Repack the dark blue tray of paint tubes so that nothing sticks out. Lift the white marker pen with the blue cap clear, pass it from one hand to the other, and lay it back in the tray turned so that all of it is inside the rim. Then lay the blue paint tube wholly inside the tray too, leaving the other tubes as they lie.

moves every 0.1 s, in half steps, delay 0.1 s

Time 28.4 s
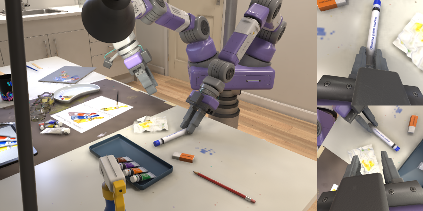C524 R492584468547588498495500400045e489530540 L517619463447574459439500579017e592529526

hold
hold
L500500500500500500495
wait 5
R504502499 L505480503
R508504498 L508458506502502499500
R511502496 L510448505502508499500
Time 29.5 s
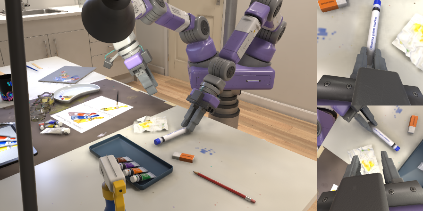C524 R492585468548588498496500400045e489530540 L518616463447574459439500579016e593527526

R513504496 L510452505502516499500
R515506493501500502500 L507462502500530500500
R517506495 L503472501500542500500
R517506495 L503476501500546500500
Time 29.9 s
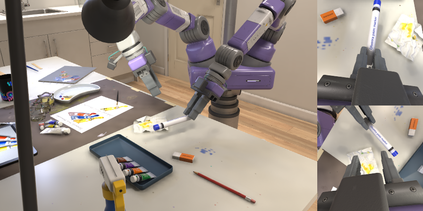C524 R495586467547588498496500400045e490529539 L519606464441575469454500589016e603524524

R515504495498498501500 L503476501499548503500
R513504496 L503476501499548503500
R513504496500500500500 L504476499501544502500
R510504497 L504482501500536500500
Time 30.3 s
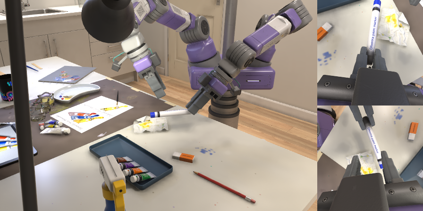C524 R499587466547588498496500400045e491528539 L520601464434574492488500599016e615537516

R506504498 L503488501500526500500
L501494502500514500500
hold
R500500500
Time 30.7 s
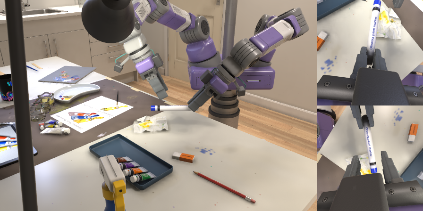C524 R500587465547588498496500400045e491528539 L521599465433574503505500600016e613543515

hold
R502504499
R506522500
R511540501
R513542500500502500500
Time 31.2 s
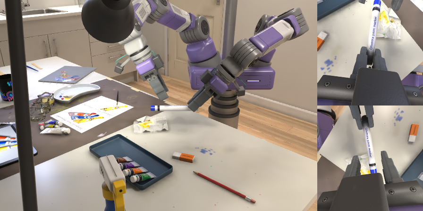C524 R500589466547588498496500400045e491529539 L521599465433574503504500600016e613543515

R513536500
R508528499
R504522501
R503512501
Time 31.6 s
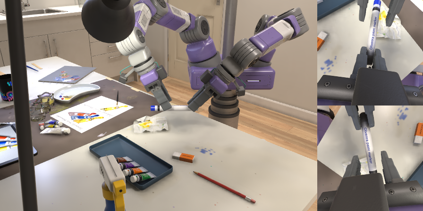C524 R503598466547588498495500400045e490530539 L521599465433574503504500600016e613543515

hold
hold
R500500500500500500467
hold
hold
